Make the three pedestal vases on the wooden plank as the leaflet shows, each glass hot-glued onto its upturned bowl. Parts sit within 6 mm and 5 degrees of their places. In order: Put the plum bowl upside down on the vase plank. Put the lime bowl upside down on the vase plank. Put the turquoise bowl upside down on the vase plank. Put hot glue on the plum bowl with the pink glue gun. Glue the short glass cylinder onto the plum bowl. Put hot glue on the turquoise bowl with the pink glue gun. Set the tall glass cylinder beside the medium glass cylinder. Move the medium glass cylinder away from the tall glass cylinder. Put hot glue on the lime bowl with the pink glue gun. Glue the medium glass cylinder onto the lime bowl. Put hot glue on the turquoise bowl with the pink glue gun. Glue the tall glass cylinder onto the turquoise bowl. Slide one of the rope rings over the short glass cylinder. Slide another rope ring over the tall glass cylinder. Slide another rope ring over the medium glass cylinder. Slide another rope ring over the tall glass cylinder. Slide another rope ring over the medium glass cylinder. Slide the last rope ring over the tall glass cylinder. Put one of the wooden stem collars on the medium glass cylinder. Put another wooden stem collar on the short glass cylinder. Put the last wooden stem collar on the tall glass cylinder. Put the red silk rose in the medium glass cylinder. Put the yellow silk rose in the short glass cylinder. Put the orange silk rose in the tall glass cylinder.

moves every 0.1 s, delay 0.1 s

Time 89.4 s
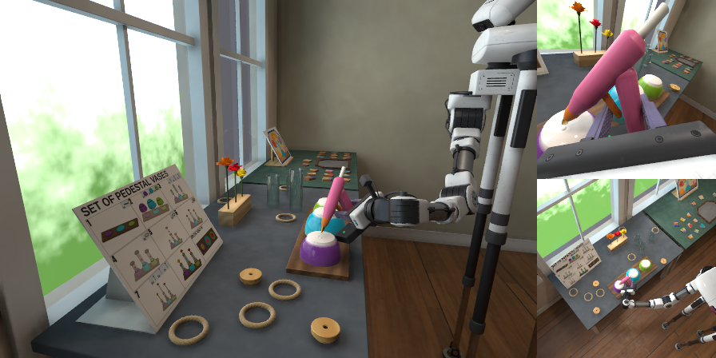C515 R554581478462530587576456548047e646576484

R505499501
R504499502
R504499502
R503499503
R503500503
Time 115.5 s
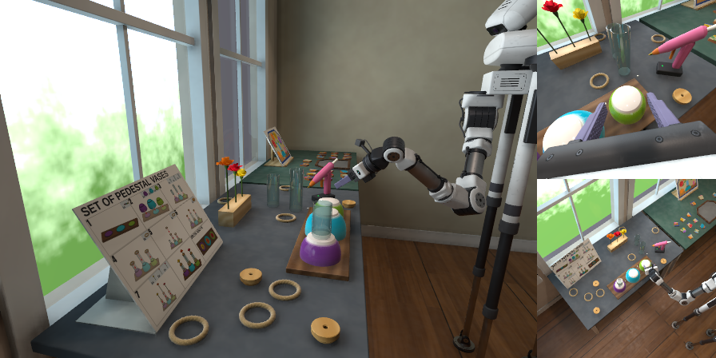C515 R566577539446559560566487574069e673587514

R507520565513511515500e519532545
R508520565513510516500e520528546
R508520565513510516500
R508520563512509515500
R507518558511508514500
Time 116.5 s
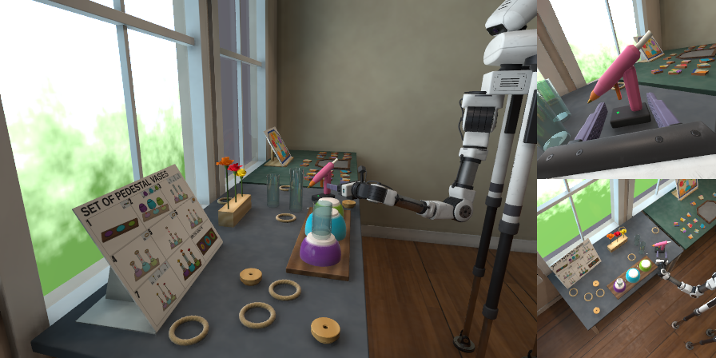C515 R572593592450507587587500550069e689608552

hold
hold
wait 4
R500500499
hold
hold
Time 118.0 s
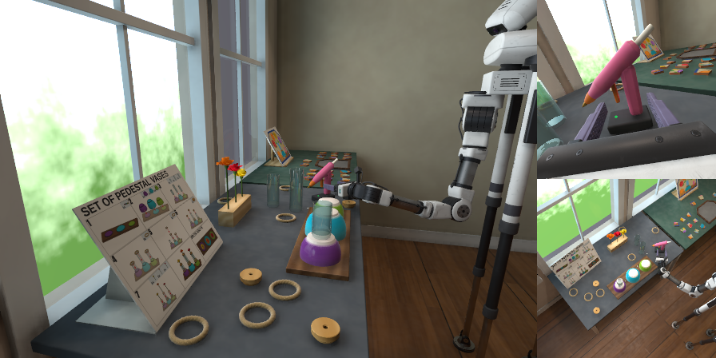C515 R569595598451507587587500549069e687608552

R487504523500500500500
R489503519e489496493
R492502515500500500500
R494501509
R497500506
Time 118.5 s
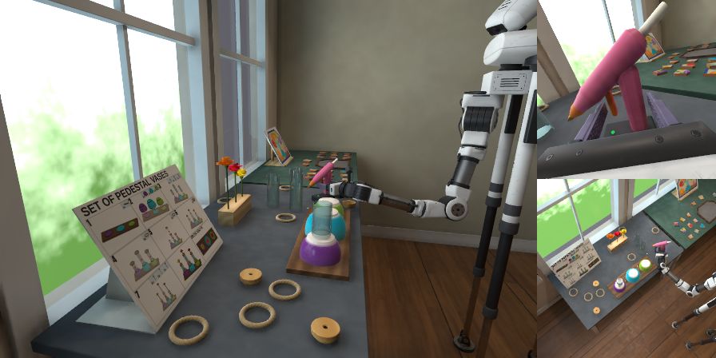C515 R564596608452507587587500549069e681606549

R498500502
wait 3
R500500500500500500497
R500500500500500500496
hold
hold
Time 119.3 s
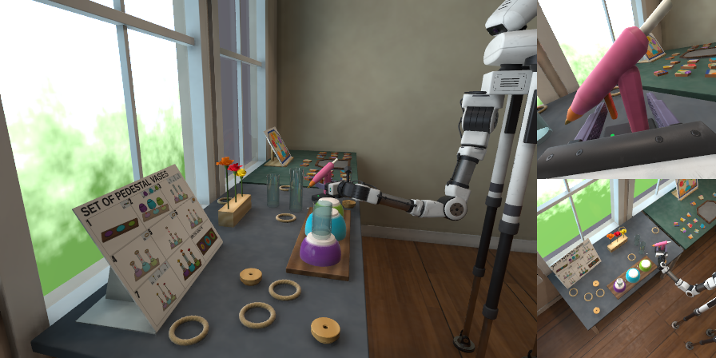C515 R563596609451507587587500549069e680605548

R501500500500500500497
hold
R500500500500500500497
hold
R500500500500500500497
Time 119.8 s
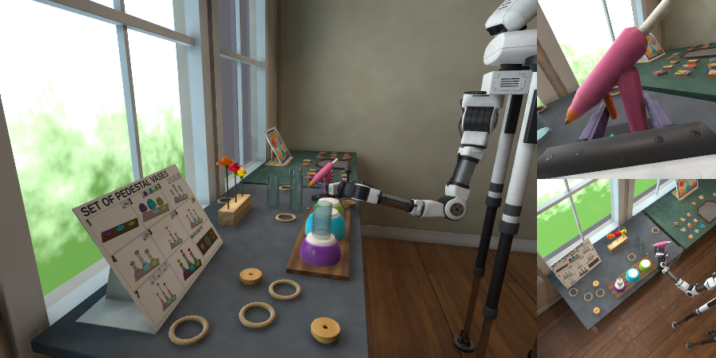C515 R563596609451507587587500549059e680605549

hold
R500500500500500500497
hold
R500500500500500500497
hold
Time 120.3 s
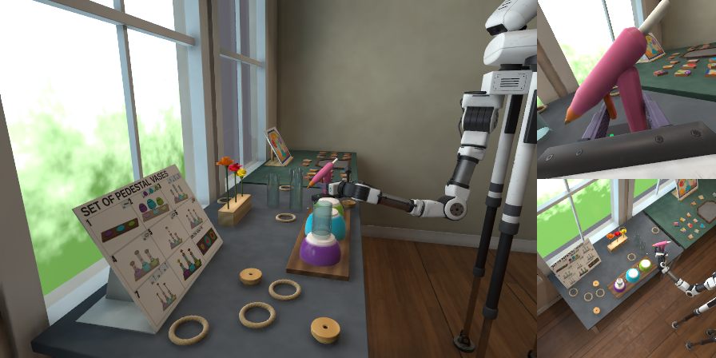C515 R563596609451507587587500549052e680605549

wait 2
R500496500
R500492500
R500483499
R500476496
R500470486
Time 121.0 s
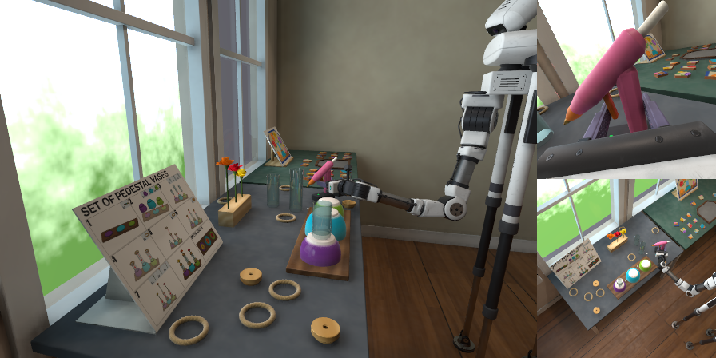C515 R563593609451507587587500549052e680605548

R499467474501500500500
R497466458502500498500
R497468447503500496500e492490474
R497470440504499494500e492488471
R497473438505499492500e492487471
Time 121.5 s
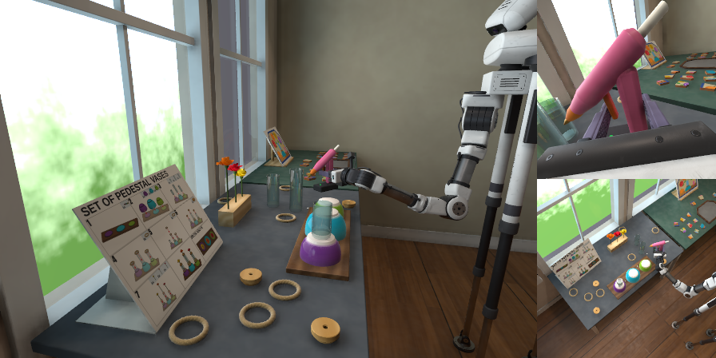C515 R562578593452507587587496549052e676602540

R497478436505499491500e493486472
R497484434505499491500e494485472
R498490431506498490500e495484473
R499495430506498490500e496483473
R500498431506498491500e496482473
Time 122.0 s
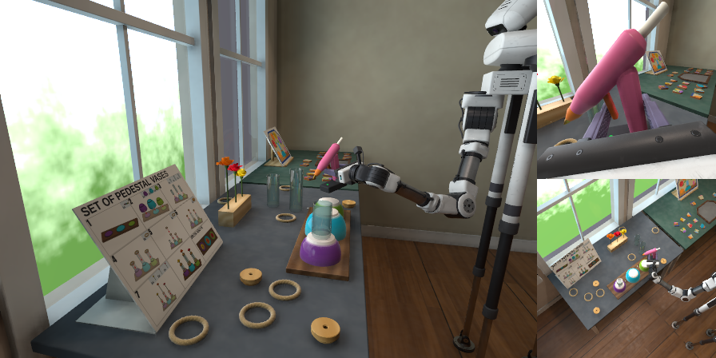C515 R561568558450507587584477550052e673595525

R501499432506499491500
R502500438505499491500
R502502447504499493500
R501502463503499495500
R501502477502499497500
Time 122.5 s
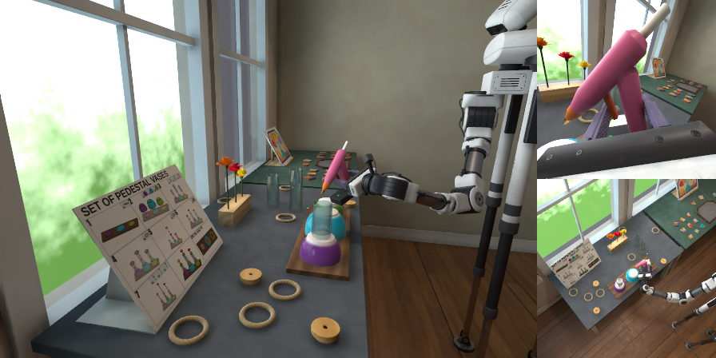C515 R562568525450506586578459548052e671585513

R500501490
hold
hold
hold
hold
R501500500500500500497
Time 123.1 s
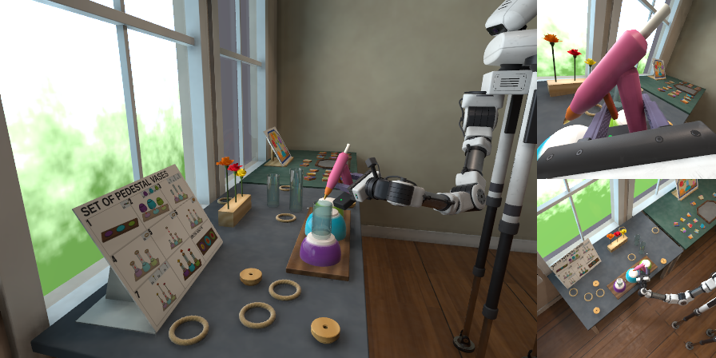C515 R562569519449506586576456548052e670583510

hold
R500501500
R500503500500500500497
R500504500
R501504500500500500497
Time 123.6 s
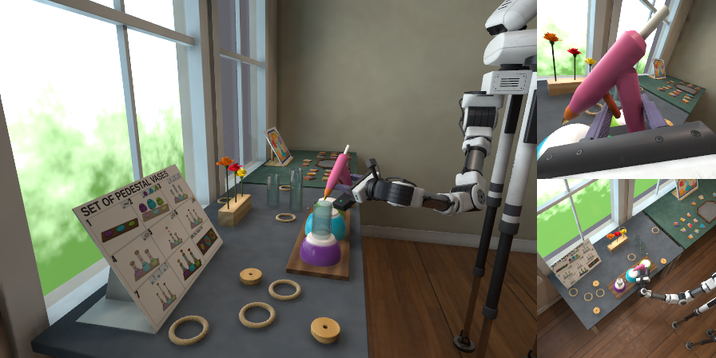C515 R562570519449506586576456548048e670583511

R501504501
R501504501
R500504500
R500504500
R500504500
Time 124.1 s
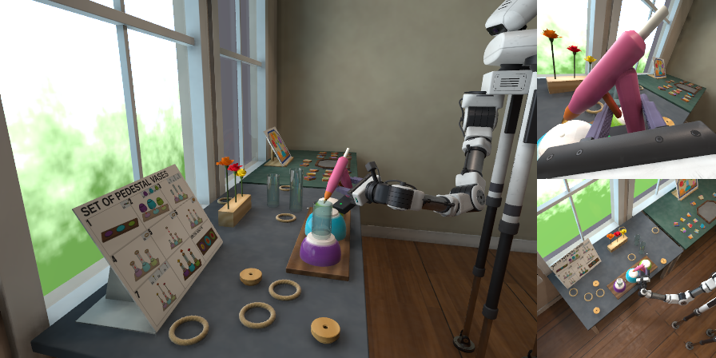C515 R562573519449506586576456548047e670584511

R501504500
R501503500
R501503500
R502502499
R503501498
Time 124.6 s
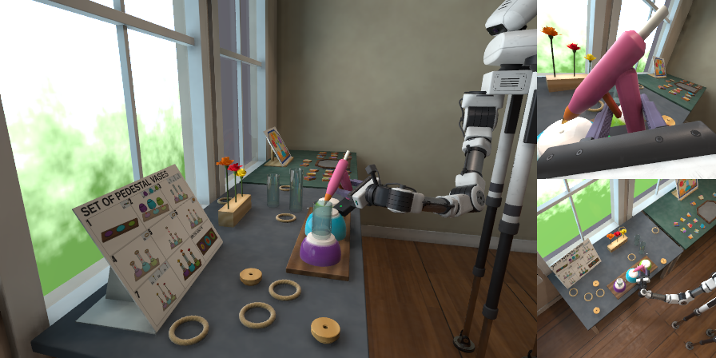C515 R563575519449506586576456548047e670584512

R504500497
R504499498
R504499498
R504499499
R504500500
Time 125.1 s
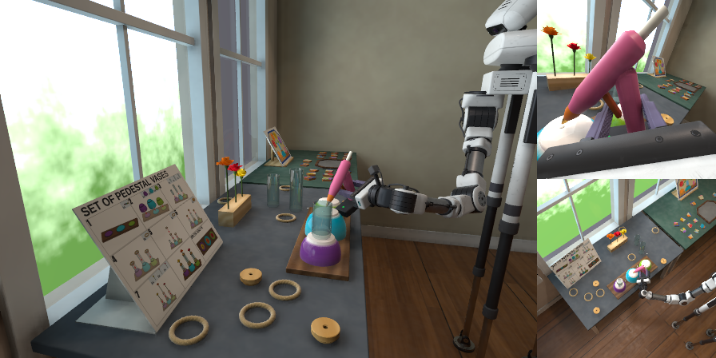C515 R565575518449507586576456548047e672585512

R504499501e505502498
R504499501e505502498
R505499501e504502500
R504500502
R503499503
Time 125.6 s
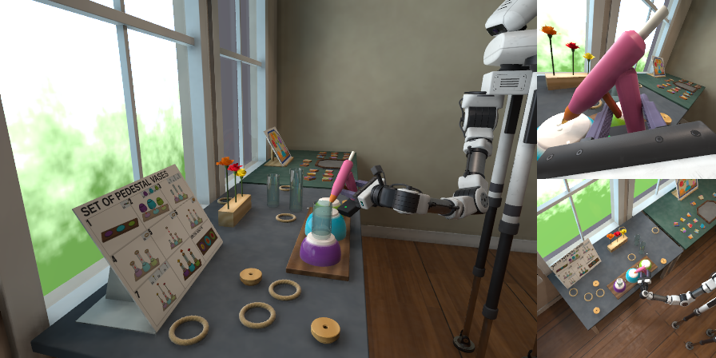C515 R567575519449506586576456548047e674586512

R503499503
R503499503
R502500504
R501499504
R501499504
